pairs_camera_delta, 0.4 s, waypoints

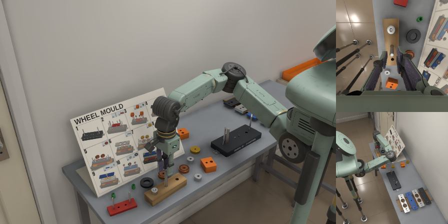R -6 201 1146, 0 86 50, -62 -40 67, 23. Base. Camera 865, 0 -86 -50

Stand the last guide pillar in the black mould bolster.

position x=+0 y=+24 z=+14
